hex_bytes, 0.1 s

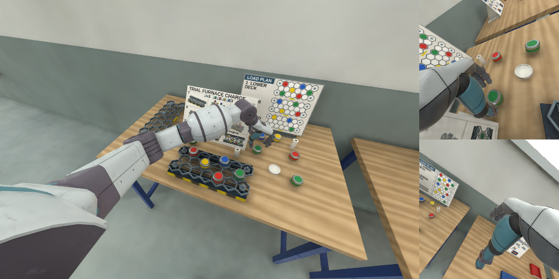R 769 56 179, 0 100 0, 34 0 94, 119, tips 21 -14 152, 30 130 154, 6 130 155. L 272 603 546, 0 100 0, -98 0 -18, 65, tips 21 -15 153, 34 -101 154, 9 -101 154. Base. Head 20 46. Camera 675, 0 72 69, 100 0 0

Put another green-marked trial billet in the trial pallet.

8008008008008008000008008008008008008008008008007FA7FE8628008008008037FF7D7800800829800800828800800800800800800
